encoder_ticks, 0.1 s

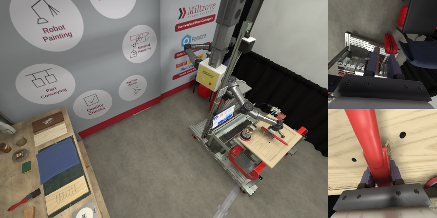R joints 105 126 -105 57 85 -82 29, -59 -864 9, 0 0 -100, -99 12 0, 36. L joints 93 68 -81 122 97 -99 -36, 420 330 187, 0 0 -100, 100 0 0, 27. Torso joints 332. Base. Camera -1489 -732 1428, 45 47 -76, 73 -68 1
3238,3487,848,2694,3013,1113,2375,36,3110,2826,1125,3432,3157,918,1636,27,332,0,0,2048

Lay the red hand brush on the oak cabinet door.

3245,3487,839,2690,3012,1119,2374,0,3110,2826,1125,3432,3157,918,1637,27,332,0,0,2048
